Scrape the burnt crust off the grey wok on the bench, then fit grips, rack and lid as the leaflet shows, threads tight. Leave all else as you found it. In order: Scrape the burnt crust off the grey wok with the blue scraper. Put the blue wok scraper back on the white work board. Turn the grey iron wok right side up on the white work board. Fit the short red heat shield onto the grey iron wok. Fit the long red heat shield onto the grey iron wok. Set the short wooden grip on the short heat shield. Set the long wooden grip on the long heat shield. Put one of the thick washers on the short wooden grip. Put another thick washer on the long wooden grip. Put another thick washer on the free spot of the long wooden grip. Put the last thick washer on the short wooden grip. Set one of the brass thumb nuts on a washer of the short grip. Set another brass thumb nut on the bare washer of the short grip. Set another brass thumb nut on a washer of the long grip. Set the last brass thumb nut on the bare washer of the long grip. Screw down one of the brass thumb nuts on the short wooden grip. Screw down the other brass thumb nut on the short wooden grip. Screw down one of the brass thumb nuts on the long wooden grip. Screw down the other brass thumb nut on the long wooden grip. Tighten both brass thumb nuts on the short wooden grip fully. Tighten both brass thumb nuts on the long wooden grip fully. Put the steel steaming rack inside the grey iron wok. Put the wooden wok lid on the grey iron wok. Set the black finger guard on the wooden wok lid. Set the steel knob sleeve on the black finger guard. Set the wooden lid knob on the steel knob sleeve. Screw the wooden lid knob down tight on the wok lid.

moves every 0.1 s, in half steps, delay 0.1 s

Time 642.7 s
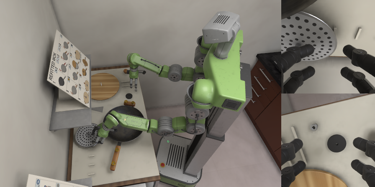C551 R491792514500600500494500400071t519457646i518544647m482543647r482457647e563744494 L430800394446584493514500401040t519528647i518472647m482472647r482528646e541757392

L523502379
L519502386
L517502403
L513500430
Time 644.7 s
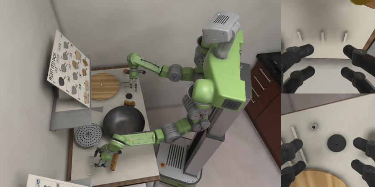C551 R491793514501600500494500400071t519457646i518544647m482543647r482457647e563745494 L436801363446584492515501401043t519529647i518471647m482471647r482529647e544758385

L498486534524464503500
L499480542531454505500
L497480550534446505500
L497480552537444504500
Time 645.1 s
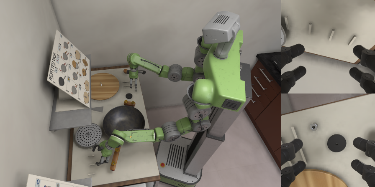C551 R491793514501600500494500400071t519457646i518544647m482543647r482457647e563745494 L435798371446584493542519411069t519543647i518458647m482458647r482542647e545756387

L497480552537442504500
L497478552537442504500
L497480552537442504500
L496480551538444506500
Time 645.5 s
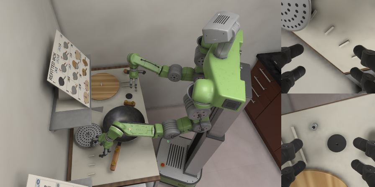C551 R491793514501600500494500400071t519457646i518544647m482543647r482457647e563745494 L434795380446584492568538438070t519543647i518457647m482457647r482543647e544754389

L496480554538444506500
L497480552537442504500
L497482552537442504500
L496486551538442506500
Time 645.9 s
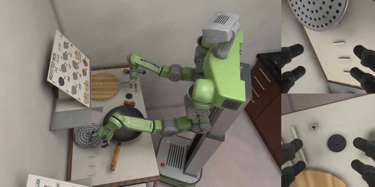C551 R491793514501600500494500400071t519457646i518544647m482543647r482457647e563745494 L433791391446584492584552481070t519543647i518457647m482457647r482543647e543752392

L496494551538444506500
L497500552537444504500
L497506552537442504500
L497510552537442504500
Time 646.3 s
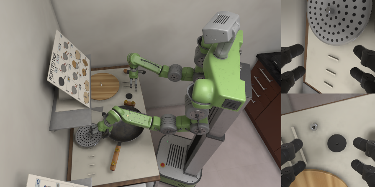C551 R491793514501600500494500400071t519457646i518544647m482543647r482457647e563745494 L431790402446584492580553529070t519543647i518457647m482457647r482543647e541750395

L497512552538442506500
L496510551538442506500
L497512552538442506500
L497512552537444504500
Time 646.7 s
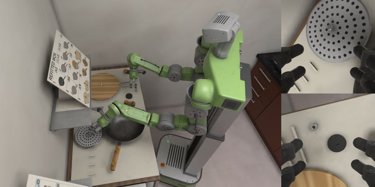C551 R491793514501600500494500400071t519457646i518544647m482543647r482457647e563745494 L430793414446584492553541575070t519543647i518457647m482457647r482543647e538749399

L499512551537444504500
L496510551537442507500
L496512551536444506500
L497510547534450505500
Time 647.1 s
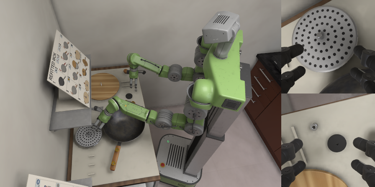C551 R491793514501600500494500400071t519457646i518544647m482543647r482457647e564745494 L429795423446584492521523595070t519543647i518457647m482457647r482543647e536748402

L498508540530456503500
L501504528521468504500
L502502516513480501500
L502500507
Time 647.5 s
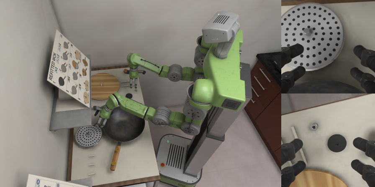C551 R491793514501600500494500400071t519457646i518544647m482543647r482457647e564745494 L428797432446584492490503599070t519543647i518457647m482457647r482543647e533747406

L501500501501498501500
hold
hold
hold
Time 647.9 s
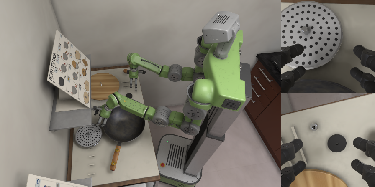C551 R491793514501600500494500400071t519457646i518544647m482543647r482457647e564745494 L428797433446584492487500599070t519543647i518457647m482457647r482543647e533747406

hold
hold
L503498497
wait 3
L500498497497504500500t500494500i500505500m500506500r500494500
L498498496493512499500t500489500i500511500m500511500r500489500
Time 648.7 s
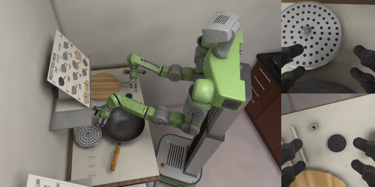C551 R491793514501600500494500400071t519457646i518544647m482543647r482457647e564745494 L428797432446584492487500599070t519543647i518457647m482457647r482543647e533747406

L496496493486524498500t500488500i500512500m500512500r500488500
L493494493479534496500t500488500i500512500m500512500r500488500
L490492490470544497500t500489500i500512500m500512500r500488500
L488492489466552495500t500493499i500511498m500511498r500490498
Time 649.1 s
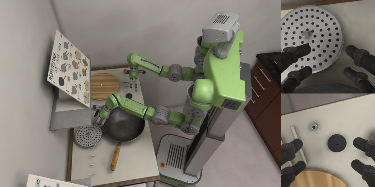C551 R491793514501600500494500400071t519457646i518544647m482543647r482457647e564745494 L427797431446584492505512599041t519528647i518471647m482471647r482529647e531747406

L488494486463556496500t500498500i500502500m500501500r500499500
L488494486465556497500t500498500i500503500m500502500r500498500
L488494486466556495500t500489497i500514496m500514496r500486496
L490496488464556494500t500499500i500501500m500501500r500499500
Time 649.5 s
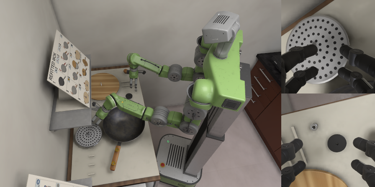C551 R491793514501600500494500400071t519457646i518544647m482543647r482457647e564745494 L424796429446584492538533586030t519523647i518477647m482477646r482523646e530747405

L488500486463556496500
L487504488463556496500
L487506488463556496500
L488508489465556497500
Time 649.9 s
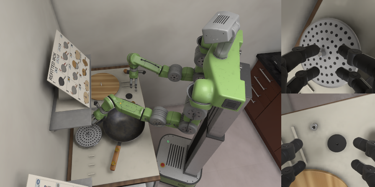C551 R491793514501600500494500400071t519457646i518544647m482543647r482457647e564745494 L421796426446584492571550549027t519522646i518479646m482479646r482522646e527746405

L490510488465556497500
L488510486464556494500
L488510486464556494500
L487508488465558497500
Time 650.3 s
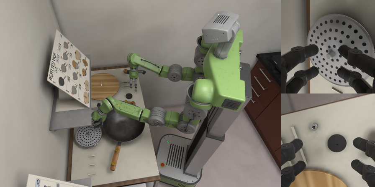C551 R491793514501600500494500400071t519457646i518544647m482543647r482457647e564745494 L418798424446584492583554510028t519522647i518478646m482478646r482522646e526747405

L490512488465558497500
L487510488463556496500
L488510486463556496500
L488510486463556496500
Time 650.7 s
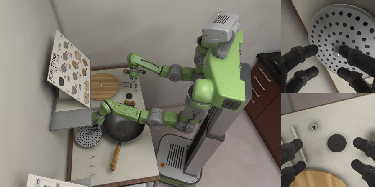C551 R491793514501600500494500400071t519457646i518544647m482543647r482457647e564745494 L415801421446584492578546458028t519522647i518478646m482478646r482522646e523747404

L490510488463556496500
L488510489465556497500
L488510489466556495500
L488510486466556495500
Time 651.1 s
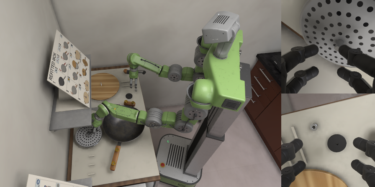C551 R491793514501600500494500400071t519457646i518544647m482543647r482457647e564745494 L412804419446584492555528421028t519522647i518478646m482478646r482522646e521748403

L490510488466554495500
L491510489467548497500
L493510493474538498500
L496508493483528498500
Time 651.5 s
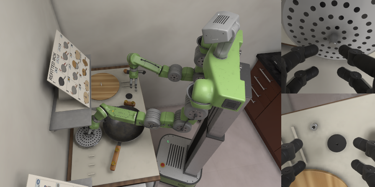C551 R491793514501600500494500400071t519457646i518544647m482543647r482457647e564745494 L410806416446584493527509404028t519522647i518478646m482478646r482522646e519748403

L500506494490516499500
L501502499
hold
hold
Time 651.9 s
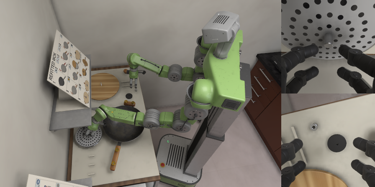C551 R491793514501600500494500400071t519457646i518544647m482543647r482457647e564745494 L409808416446584493513500401028t519522647i518478646m482478646r482522646e518748402

hold
L496500499e487484502
L491504497
L490508496
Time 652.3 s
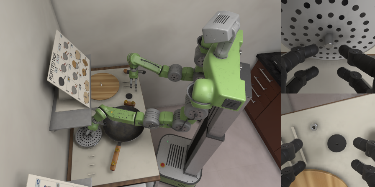C551 R491792514500600500494500400071t519457646i518544647m482543647r482457647e564744494 L408808416446584493514500401028t519522647i518478646m482478646r482522646e517746403

L494516497
L496516499
L500518500
L503514500
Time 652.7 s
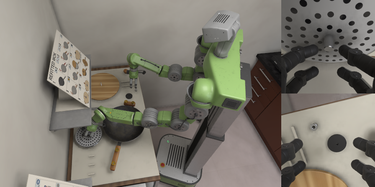C551 R490793514501600500494500400071t519457646i518544647m482543647r482457647e564744494 L406812415446584493514500401028t519522647i518478646m482478646r482522646e515746403

L503508500
hold
hold
hold
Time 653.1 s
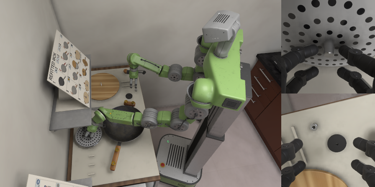C551 R491793514501600500494500400071t519457646i518544647m482543647r482457647e564744494 L406813415446584493514500401028t519522647i518478646m482478646r482522646e515747403

Lt500495500i500505500m500504500r500496500
hold
Lt500495500i500505500m500504500
Lt500495500i500505500m500504500r500496500
Lt500495500i500505500m500504500
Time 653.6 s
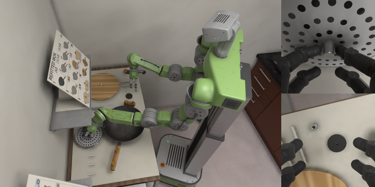C551 R491793514501600500494500400071t519457646i518544647m482543647r482457647e564744494 L406813415446584493514500401016t519515647i518484646m482483646r482518646e515747403

Lt500495500i500505500m500504500r500496500
Lt499500500i500505500m500504500r500496500
Li500500499m500504501r500496501
Li500500499m500504500r500496500
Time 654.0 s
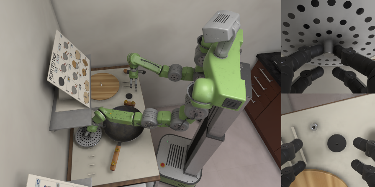C551 R491793514501600500494500400071t519457646i518544647m482543647r482457647e564744494 L406813415446584493514500401011t518514647i518487647m482487646r482514646e515747403

Lm500505500r500495500
Lm500506500r500495500
Lm500505500r500495500
Lm500504500r500495500
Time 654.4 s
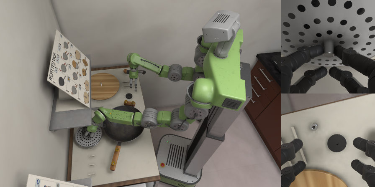C551 R491793514501600500494500400071t519457646i518544647m482543647r482457647e564744494 L406813415446584493514500401012t518514647i518486646m482493647r482509647e515747403

Lt500493497i500508497m500508496r500492496
Lt500482492i500523489m500523487r500478487
Lt500476487i500533480m500533477r500468478
Li500532481m500532478
Lt501477488i500533481
Lm500532478r500469479
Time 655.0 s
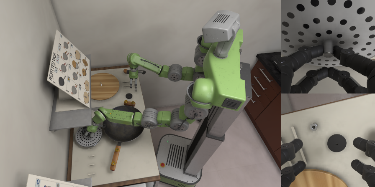C551 R490793514501600500494500400071t519457646i518544647m482543647r482457647e564744494 L406813415446584493514500401007t518511645i518488645m482496646r482505645e515747403

Lt500477487i500534479m500533477r500468478
hold
Lt500476487i500535479m500534476r500467477
Lt500476486i500536478m500534475r500466476
Lt500475486i500536477m500535475
hold
L503494500
hold
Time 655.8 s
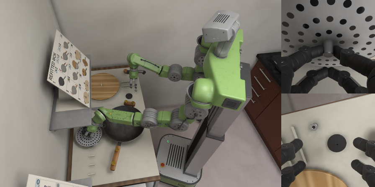C551 R490793514501600500494500400071t519457646i518544647m482543647r482457647e564744494 L406813415446584493514500401006t518511645i518489645m482496646r482505645e515747403

hold
hold
L504494501
L504492501
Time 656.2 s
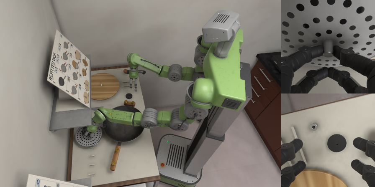C551 R490793514501600500494500400071t519457646i518544647m482543647r482457647e564744494 L406813415446584493514500401006t518511646i518489645m482496646r482505645e515747403

L506486508
L509480520
L511474546
L514468570
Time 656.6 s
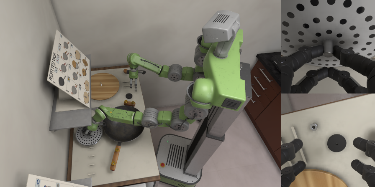C551 R490793514501600500494500400071t519457646i518544647m482543647r482457647e564744494 L408810420446584493514500401006t518511646i518489645m482496646r482505645e516746405

L512468596
L511470614
L510474624
L510472624
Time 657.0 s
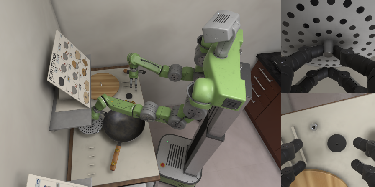C551 R491793514501600500494500400071t519457646i518544647m482543647r482457647e564744494 L409805438446584492514500401006t518511646i518489645m482496646r482505645e514743412

L511468617
L516460603
L525446573
L535430539
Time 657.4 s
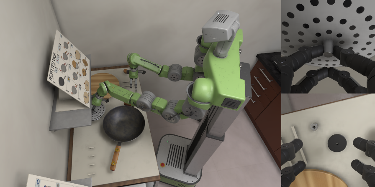C551 R490793514501600500494500400071t519457646i518544647m482543647r482457647e564744494 L411798463446584492514500401006t518511646i518489645m482496646r482505645e511733427

L548422496
L558424461
L566444433
L568468419
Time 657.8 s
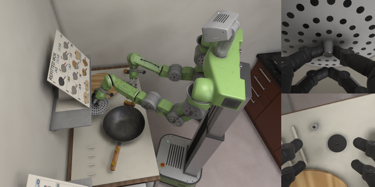C551 R491793514501600500494500400071t519457646i518544647m482543647r482457647e564744494 L420784460445584493514500401006t518511645i518489645m482496646r482505645e518734424

L567492414
L560500422
L545504441
L529502464
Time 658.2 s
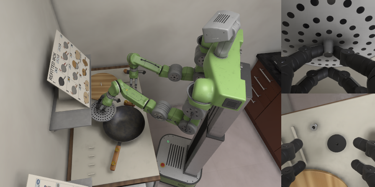C551 R491793514501600500494500400071t519457646i518544647m482543647r482457647e564744494 L433783445446584493513501401006t518511646i518489645m482496646r482505645e532741412

L514500483
hold
L503498497
hold
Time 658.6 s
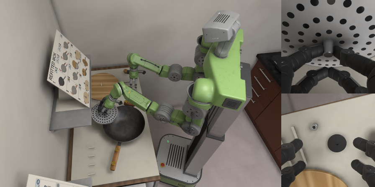C551 R490793514501600500494500400071t519457646i518544647m482543647r482457647e564744494 L435783442446584493514500401006t518511645i518489645m482496646r482505645e536742409

B500501500
B496508500
B490521500
B484536501
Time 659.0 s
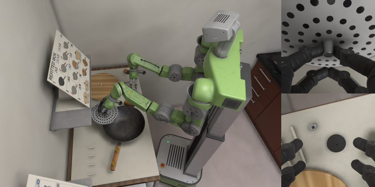C551 R491793512501600499494499400071t519457646i518544647m482543647r482457647e564744490 L436783440446584492514499401006t518511645i518489645m482496646r482505645e537742405

B479548501
B477553501
B477551501
B481543501
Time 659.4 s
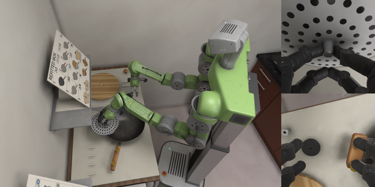C551 R493792487500600500495500400071t519457646i518544647m482543647r482457647e566744468 L438783414446584493514501401006t518511646i518489645m482496646r482505645e539743383

B486531501
B494515500
hold
hold
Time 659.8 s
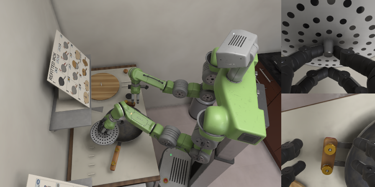C551 R494792478501600500495500400071t519457646i518544647m482543647r482457647e567744459 L439783405446584493514501401006t518511646i518489645m482496646r482505645e539742374

hold
hold
hold
hold
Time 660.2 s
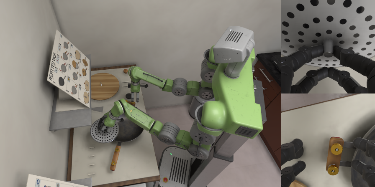C551 R493793480501600499494499400071t519457646i518544647m482543647r482457647e567744460 L439783408446584492514500401006t518511645i518489645m482496646r482505645e539742374

hold
hold
hold
hold
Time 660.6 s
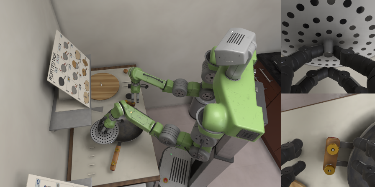C551 R493793479501600500495500400071t519457646i518544647m482543647r482457647e567744459 L438783407446584492514500401006t518511645i518489645m482496646r482505645e539742374

L511496505500504500500e504488498
L522494509500508500500e510490498
L535494522500514500500
L548494534501520499500
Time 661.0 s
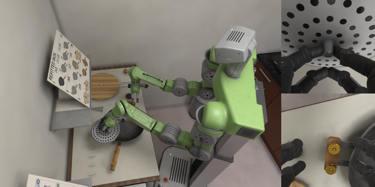C551 R494793479501600500495500400071t519457646i518544647m482543647r482457647e567743460 L442783409446584495509500400006t518511645i518489645m482496646r482505645e542742373

L560492548501528499500
L567492554500532497500
L568498553499532499500
L565506550500530500500
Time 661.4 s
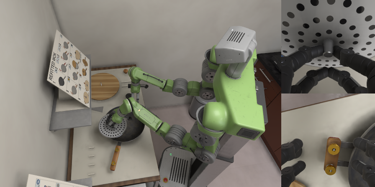C551 R494793479501600500495500400071t519457646i518544647m482543647r482457647e567743460 L454782420447584506488500401006t518511646i518489645m482496646r482505645e550743372

L558526543501526499500i501536477
L549544538501524499500
L542564531500520500500i501536477
L538576527501518501500i501536477
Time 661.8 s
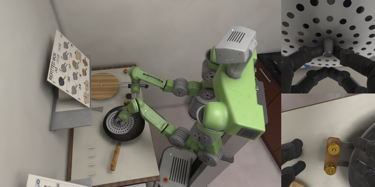C551 R494793479501600500495500400071t519457646i518544647m482543647r482457647e567743460 L463789428448584515473500404006t518511645i518489645m482496646r482505645e554745370

L532578522501514501500i501536477
L528568520501512501500i501536477
L520550514500508500500i501536477
L514536508500506500500i501536477
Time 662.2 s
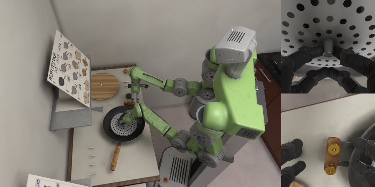C551 R494793479501600500495500400071t519457646i518544647m482543647r482457647e567743460 L470806433449584520464500407006t518511646i518489645m482496646r482505645e558752368

L509518503i501536477
L504510498i501536477
Li501536477
Li501536477
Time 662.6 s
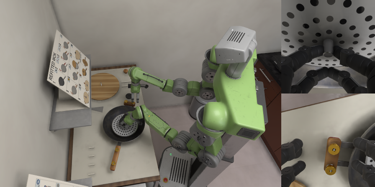C551 R494793479501600500495500400071t519457646i518544647m482543647r482457647e567743460 L470809434449584520462500407006t518511646i518489645m482496646r482505645e559753368

Li501536477
Li501536477
Li501536477
Li501536477
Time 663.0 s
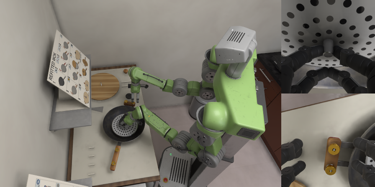C551 R494793479501600500495500400071t519457646i518544647m482543647r482457647e567743460 L470809434449584520462500407006t518511646i518489645m482496646r482505645e559753368

Li501536477
L501498496i501536477
Li501536477
Li501536477
Li501536477
Li501536477
L503498500i502536477
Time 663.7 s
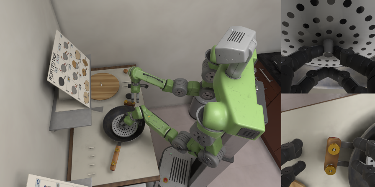C551 R494793479501600500495500400071t519457646i518544647m482543647r482457647e567743460 L470809433449584520462500407006t518511646i518489645m482496646r482505645e559753368

L503500500i502536477
L501504499i502536477
L501508496i502536477
L501508496i502536477
L501506499i502536477
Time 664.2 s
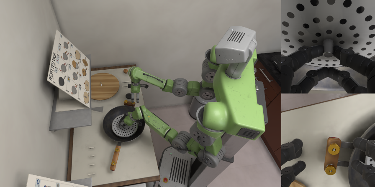C551 R494793479501600500495500400071t519457646i518544647m482543647r482457647e567743460 L470811433449584520462500407006t518511646i518489645m482496646r482505645e559753368

L503504500i502536477
L503502500i502536477
Li502536477
Li502536477
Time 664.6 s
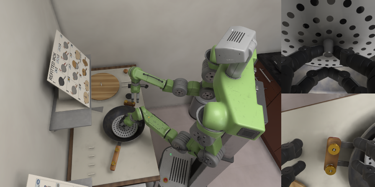C551 R494793479501600500495500400071t519457646i518544647m482543647r482457647e567743460 L470812433449584520462500407006t518511646i518489645m482496646r482505645e559754368

Li502536477
Li502536477
Li502537477
L501500499t500487494i501520490m500519489r500481490
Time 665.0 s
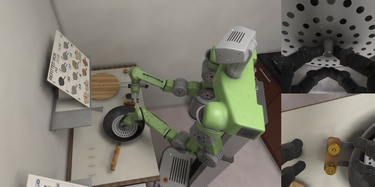C551 R494793479501600500495500400071t519457646i518544647m482543647r482457647e567743460 L470812433449584520462500407006t518511646i518489645m482496646r482505645e558754368

Lt500499500i500501500m500501500r500499500
Lt500501500i500499500m500499500r500501500
Lt500501500i500499500m500499500r500501500
Lt500501499i500499499m500499499r500501499
Lt500502499i500498499m500498499r500502499
